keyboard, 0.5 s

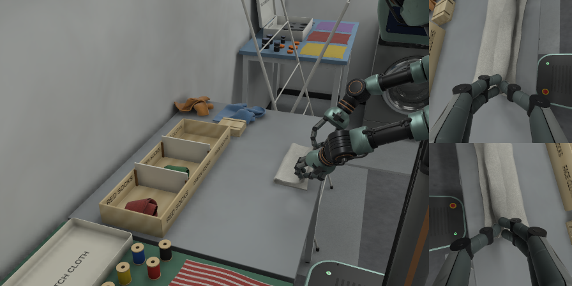R 361 751 1301, -59 78 -23, -77 -45 45, 0, tips 0 -8 144, 12 5 146, -12 8 146. L 281 750 1107, -25 78 58, 86 45 -24, 0, tips 0 7 144, 12 -6 145, -12 -9 146. Base. Camera 800, -1 50 87, 100 1 0

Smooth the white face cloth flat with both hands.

R> d2 f10 s3 i1 e1 j6 L> d5 f10 w1 i3 q1 j5
